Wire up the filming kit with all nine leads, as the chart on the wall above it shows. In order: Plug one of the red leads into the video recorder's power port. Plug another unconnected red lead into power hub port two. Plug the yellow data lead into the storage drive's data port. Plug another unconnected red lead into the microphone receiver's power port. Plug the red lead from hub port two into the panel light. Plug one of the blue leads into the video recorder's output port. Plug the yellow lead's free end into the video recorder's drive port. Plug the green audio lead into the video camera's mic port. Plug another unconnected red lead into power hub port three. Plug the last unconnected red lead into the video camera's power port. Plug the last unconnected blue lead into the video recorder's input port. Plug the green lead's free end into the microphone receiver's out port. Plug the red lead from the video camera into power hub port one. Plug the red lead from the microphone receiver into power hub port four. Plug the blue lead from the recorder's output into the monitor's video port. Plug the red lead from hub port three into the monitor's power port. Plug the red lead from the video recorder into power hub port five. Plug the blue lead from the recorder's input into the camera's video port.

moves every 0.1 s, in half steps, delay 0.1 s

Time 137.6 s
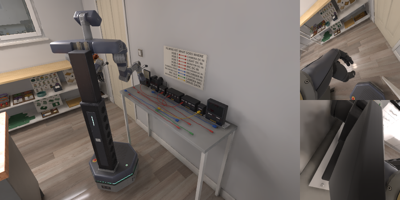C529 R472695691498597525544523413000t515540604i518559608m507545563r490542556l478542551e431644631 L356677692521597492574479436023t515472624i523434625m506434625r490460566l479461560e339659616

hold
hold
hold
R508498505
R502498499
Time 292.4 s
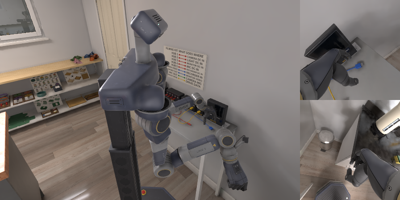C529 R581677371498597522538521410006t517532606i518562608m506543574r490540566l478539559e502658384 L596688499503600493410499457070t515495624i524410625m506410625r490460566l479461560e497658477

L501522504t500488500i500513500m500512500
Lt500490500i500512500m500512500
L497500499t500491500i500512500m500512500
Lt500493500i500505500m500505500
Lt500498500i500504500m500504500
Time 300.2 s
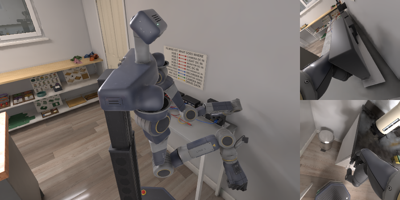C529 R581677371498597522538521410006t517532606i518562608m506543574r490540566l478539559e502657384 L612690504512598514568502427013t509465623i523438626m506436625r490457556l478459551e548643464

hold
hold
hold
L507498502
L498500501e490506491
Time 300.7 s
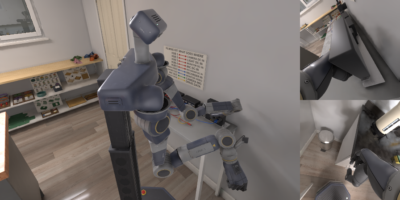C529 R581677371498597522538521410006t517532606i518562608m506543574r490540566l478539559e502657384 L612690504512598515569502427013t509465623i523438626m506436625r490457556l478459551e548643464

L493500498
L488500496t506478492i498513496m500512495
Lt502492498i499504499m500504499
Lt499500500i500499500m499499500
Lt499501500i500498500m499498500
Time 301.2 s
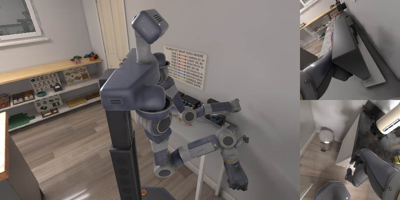C529 R582677371498597522538521410006t517532606i518562608m506543574r490540566l478539559e502657384 L611690504514598515568501426015t511467623i524438626m507436626r490457556l478459551e545645463

L493500498t499502500i500497500m499497500
Lt499503499i499496500m500496500
Lm500498500
Lm500500499
L497498499t502502501i500499500m500501500r500501502l500501501
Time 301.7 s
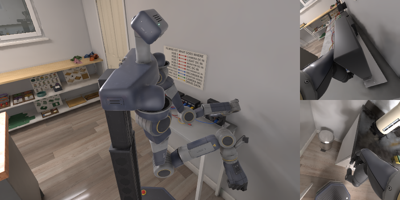C529 R581677371498597522538521410006t517532606i518562608m506543574r490540566l478539559e502657384 L610690504514598515568501427024t510471623i523433626m506432626r490457556l478459551e544645463

L495492498t504502501r500502506l501502505
L492482495t504502501m501500500r500502504l501501504
L480472486r500503504l501501503
L466466478500502500500t502501501r500502504l500500502
L457472476501506502500i501501499
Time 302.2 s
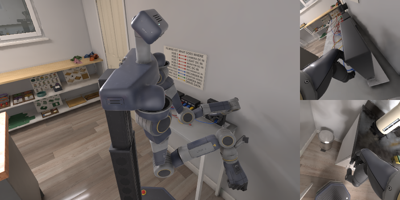C529 R581677371498597522538521410006t517532606i518562608m506543574r490540566l478539559e502657384 L607686502514598515568501426026t514473624i523432626m506432625r490460562l479461555e543646462

L452484480499514503500t501500500l500500502
L445494497499532503500r500500502
L442500515497550503500r500499502l501500502
L438502528495564504500
L437502532498570505500l500500502
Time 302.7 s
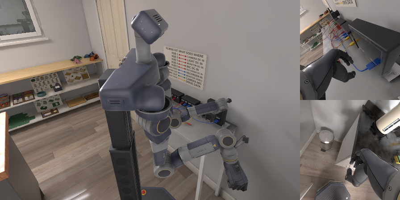C529 R581677371498597522538521410006t517532606i518562608m506543574r490540566l478539559e502657384 L593683500516598508543501410026t515473624i524433625m507432625r490460566l479461558e525654465

L437500532498572505500
L435500533498572507500
L435500533500572506500
L437502532500572506500l501500500
L437502532502572506500
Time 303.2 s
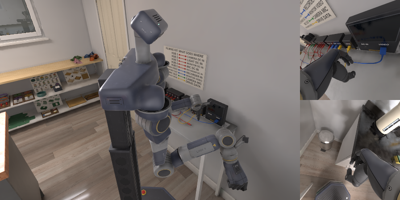C529 R581677371498597522538521410006t517532606i518562608m506543574r490540566l478539559e502657384 L576683509511599497475500403026t515473624i524433625m507432625r490460566l478461560e491658482

L437500530501572504500e382450551
L444500527501564504500e399444549
L453498524503554503500
L469498514503534501500
L485500506500516500500
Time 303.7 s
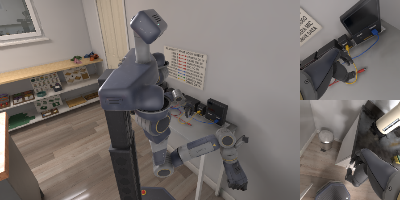C529 R581677372498597522538521410006t517532606i518562608m506543574r490540566l478539559e502657384 L561684516504600495425500433026t515473624i524433625m507432625r490460566l479461560e462644494

hold
hold
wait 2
Li500499500
L497498499t500504501i499494502m499504498
Lt499516502i497481503m499516486
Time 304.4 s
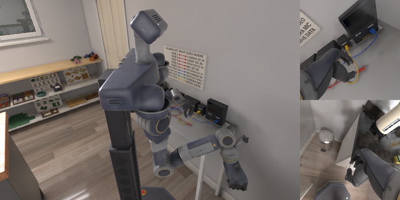C529 R581677371498597522538521410006t517532606i518562608m506543574r490540566l478539559e502657384 L560684516504600494423500436026t515473624i524432625m507432625r490460566l479461560e460642496

Lt500529501i495471501m499523469
Lt500532498i493470497m500518457
Lt501523497i494481496m501507467
Lm501501486
Lm500500495
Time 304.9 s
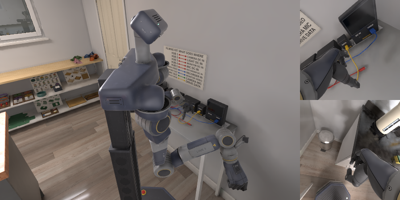C529 R581677371498597522538521410006t517532606i518562608m506543574r490540566l478539559e502657384 L560684516504600494423500436068t515510624i516396624m506457578r490460566l479461560e460642496

Lm500500497
hold
hold
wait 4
L497512499t500488501i500514502
L497526499t500484500i500518498
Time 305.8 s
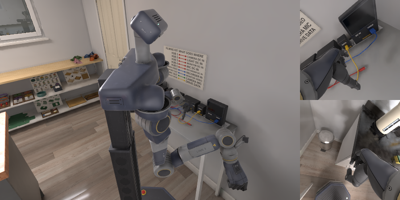C529 R581677371498597522538521410006t517532606i518562608m506543574r490540566l478539559e502657384 L560684516504600494423500436071t515512623i515394624m506457574r490460566l479461560e460642496

L496540500t500486498i500515495
L497546499t499490493i500512485
L498534501t500488485i501511486
L498514501t500490486i501510490
Lt501489490i501510497
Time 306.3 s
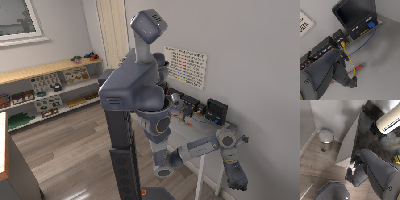C529 R581677371498597522538521410006t517532606i518562608m506543574r490540566l478539559e502657384 L560693516504600494423499436036t515489617i516421611m506457574r490460566l479461560e459642495

L497500499t501489496i501510499
Lt501490498i501511499
Lt501491499i501505499
Li501504500
Lt501495500
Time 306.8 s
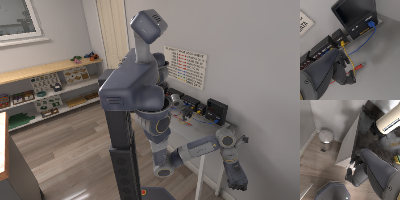C529 R581677371498597522538521410006t517532606i518562608m506543574r490540566l478539559e502657384 L560694516504600494423500436012t517473606i518436607m506457574r490460566l479461560e459642495

Lt500502499i501505499m500500499r500500499l500500499
Lt500502500i500501500m500499500r499500500l500501500
Lt500500499i500503499r500500499
Lt501491497i501508496m500500498r500500498l500500498
Lt500498500i499500500m500500501r501500500l500499500
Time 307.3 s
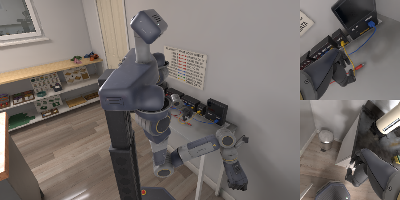C529 R581677371498597522538521410006t517532606i518562608m506543574r490540566l478539559e502657384 L560694516504600494423500436009t517471606i518439607m506456574r490460566l479461560e459642495

Lt500500502i499496502m500500501r500500501l500500501
Lt500502502
hold
L499498498
L504500492
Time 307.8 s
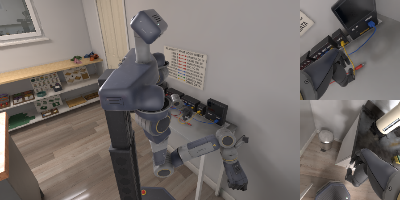C529 R581677371498597522538521410006t517532606i518562608m506543574r490540566l478539559e502657384 L560694516504600494423500436006t518468606i518438608m506456574r490460566l478461560e459642495

L510506486502498499500
L513518482502496499500
L511528483502496499500
L505538490500498500500
L500540496
